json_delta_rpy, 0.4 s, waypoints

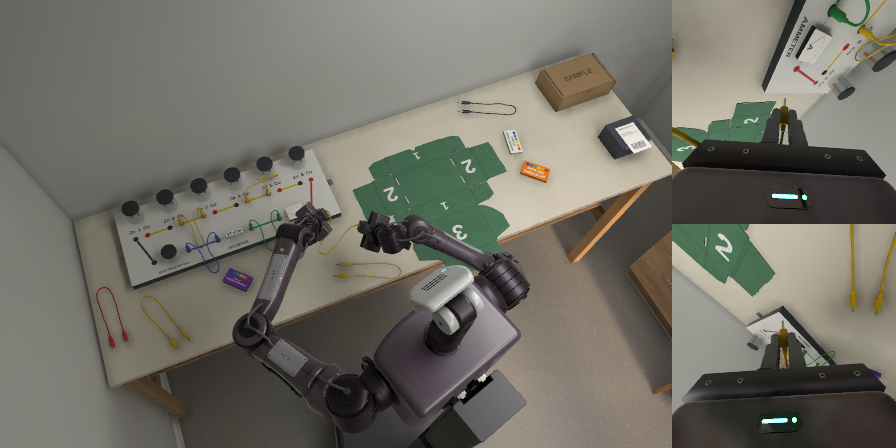R 514 -168 1020, 66 -7 -75, -47 74 -48, 11. L 628 -88 1019, 43 -51 -74, 89 12 43, 11. Base. Camera -81 379 2612, 36 -27 -89, -60 -80 0

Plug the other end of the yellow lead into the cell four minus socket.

{"right": {"position": {"x": -7.4, "y": 4.4, "z": 22.6}, "rotation": {"roll": 27.4, "pitch": 6.7, "yaw": -26.2}, "grip": 0.00}, "left": {"position": {"x": 35.8, "y": -12.7, "z": 24.2}, "rotation": {"roll": -9.4, "pitch": 22.7, "yaw": 25.2}, "grip": 0.00}, "base": {"forward": 0.1, "left": 0.0, "turn_left": 0.0}}
